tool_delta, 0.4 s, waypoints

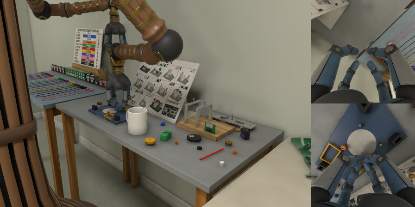R -182 421 1222, 0 100 0, 77 0 64, 8, tips 0 -14 180, 13 0 179, 0 14 180, -15 0 179. L -242 186 1580, 0 100 0, -76 0 -65, 42, tips 0 31 179, 31 0 179, 0 -31 179, -31 0 179. Base. Camera 452, 0 31 95, 100 -1 0

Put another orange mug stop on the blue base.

R500500492500500500508t500496499i505500500m500505500r495500500 L500500500500500500501t500501500i501500500m500499500r500500500 B500500500
